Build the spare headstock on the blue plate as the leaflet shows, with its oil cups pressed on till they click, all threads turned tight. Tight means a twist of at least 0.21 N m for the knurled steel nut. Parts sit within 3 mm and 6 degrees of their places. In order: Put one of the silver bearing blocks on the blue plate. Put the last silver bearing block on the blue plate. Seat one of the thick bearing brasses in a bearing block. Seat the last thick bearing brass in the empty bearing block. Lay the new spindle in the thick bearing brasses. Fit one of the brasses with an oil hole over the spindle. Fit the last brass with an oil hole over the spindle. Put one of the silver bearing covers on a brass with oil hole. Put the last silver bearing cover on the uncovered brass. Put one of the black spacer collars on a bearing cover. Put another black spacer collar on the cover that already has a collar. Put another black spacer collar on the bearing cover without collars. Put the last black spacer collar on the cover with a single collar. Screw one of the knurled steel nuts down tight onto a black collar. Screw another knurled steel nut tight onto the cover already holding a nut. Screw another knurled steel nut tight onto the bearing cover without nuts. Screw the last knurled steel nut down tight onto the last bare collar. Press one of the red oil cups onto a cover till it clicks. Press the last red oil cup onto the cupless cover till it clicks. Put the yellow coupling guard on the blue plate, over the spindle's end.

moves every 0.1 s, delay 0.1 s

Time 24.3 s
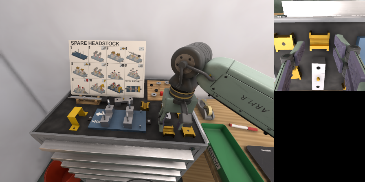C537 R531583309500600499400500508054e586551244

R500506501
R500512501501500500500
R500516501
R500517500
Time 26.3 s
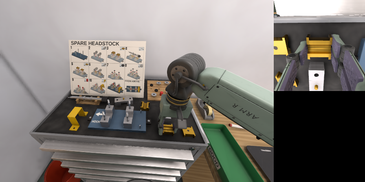C537 R529589310500600500400500509041e587553244

R466471512
R461469514e486478543
R460469514e484482547
R461470514500499500500e482487550
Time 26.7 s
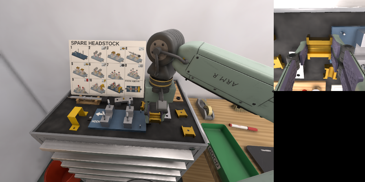C537 R515576315500600500400500508041e582542258

R465474512e481486542
R471481510e482484527
R474488510
R475495509e486494523
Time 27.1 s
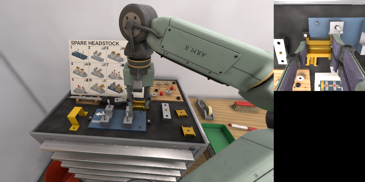C537 R500566320501600500400501508041e574536275

R479508508e492507526
R484517506e497511521
R490522504e500509511
R496522501e503507503
